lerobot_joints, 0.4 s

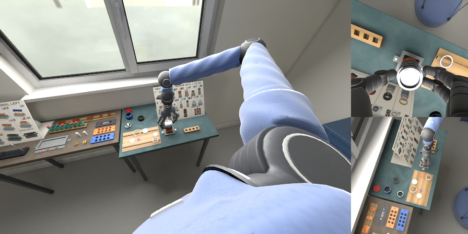R joints 96 56 -113 119 -73 -5 63, 621 -334 90, -1 1 -100, 3 100 1, 59, tips 0 -41 168, 15 40 169, -15 40 168. Torso joints 669. Head -35 46. Camera 122 -53 766, 57 -39 -72, -57 -82 0
{"j1.pos": 96.5, "j2.pos": 56.5, "j3.pos": -112.8, "j4.pos": 119.5, "j5.pos": -72.6, "j6.pos": -5.0, "j7.pos": 63.2, "grip.pos": 39, "thumb_x.pos": 0.0, "thumb_y.pos": -41.4, "thumb_z.pos": 167.7, "index_x.pos": 15.2, "index_y.pos": 40.0, "index_z.pos": 168.6, "middle_x.pos": -15.2, "middle_y.pos": 39.9, "middle_z.pos": 168.4, "t1.pos": 669.4, "pan.pos": -34.7, "tilt.pos": 46.0}

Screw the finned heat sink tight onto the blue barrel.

{"j1.pos": 98.0, "j2.pos": 55.6, "j3.pos": -114.7, "j4.pos": 119.4, "j5.pos": -72.1, "j6.pos": -4.7, "j7.pos": 18.8, "grip.pos": 39, "thumb_x.pos": 0.0, "thumb_y.pos": -41.6, "thumb_z.pos": 167.6, "index_x.pos": 15.2, "index_y.pos": 40.7, "index_z.pos": 168.6, "middle_x.pos": -15.2, "middle_y.pos": 40.0, "middle_z.pos": 168.3, "t1.pos": 668.6, "pan.pos": -34.6, "tilt.pos": 46.0}
